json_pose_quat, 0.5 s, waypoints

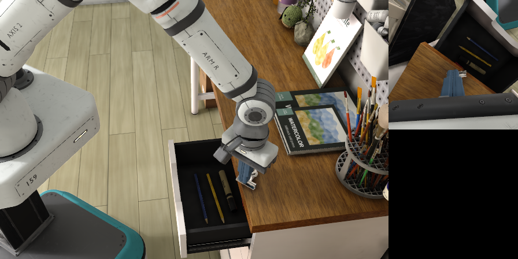R 566 219 196, -1 0 -100, -99 14 1, 0. Camera 754 -302 905, -37 59 -72, 85 52 -1
{"arm": {"position": [0.566, 0.219, 0.196], "rotation": [0.003, 0.654, -0.757, -0.001], "gripper": 0.000}}

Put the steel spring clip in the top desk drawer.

{"arm": {"position": [0.561, 0.248, 0.209], "rotation": [0.003, 0.681, -0.732, -0.001], "gripper": 0.062}}
